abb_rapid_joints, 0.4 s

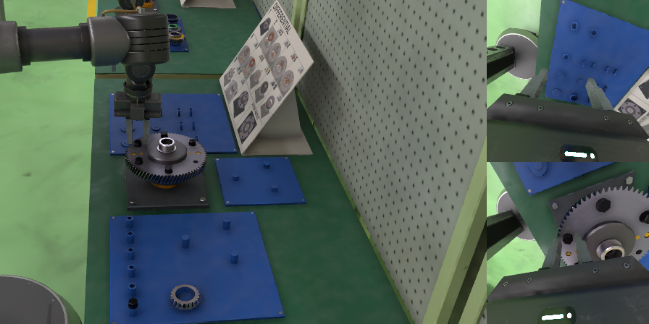R joints 94 -1 -109 99 -70 1 103, 445 -1 107, 0 0 -100, 100 -7 0, 26. L joints 103 46 -113 124 -74 0 80, 431 300 160, 0 0 -100, 100 4 0, 75. Torso joints 780. Base. Camera 396 -1419 987, 19 81 -55, 98 -17 9
T_ROB_R: MoveAbsJ [93.7,-1.3,-109.4,98.5,-70.1,0.9,103.4], vmax, fine, tool0;
T_ROB_R: g_MoveTo 26.2;
T_ROB_L: MoveAbsJ [103.4,45.5,-113.1,124.5,-73.7,0.4,79.5], vmax, fine, tool0;
T_ROB_L: g_MoveTo 74.6;
Set_torso [779.9];
Set_base [0.0,0.0,0.0];

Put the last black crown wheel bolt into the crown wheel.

T_ROB_R: MoveAbsJ [102.3,6.7,-112.2,109.9,-66.4,4.5,93.6], vmax, fine, tool0;
T_ROB_L: MoveAbsJ [103.1,45.2,-113.1,124.2,-73.6,0.2,79.6], vmax, fine, tool0;
Set_torso [782.2];
